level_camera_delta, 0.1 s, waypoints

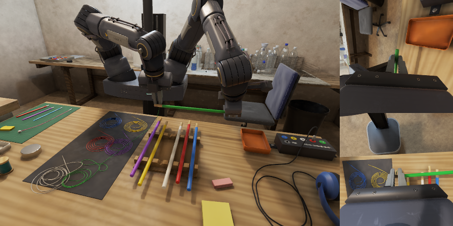R -40 271 658, 6 94 34, 98 0 -19, 8. L 230 281 591, 29 78 56, -15 61 -78, 9. Camera 368, 1 44 90, 100 -2 0

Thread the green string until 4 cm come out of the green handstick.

R498489489488499503501 L500500500500500500497
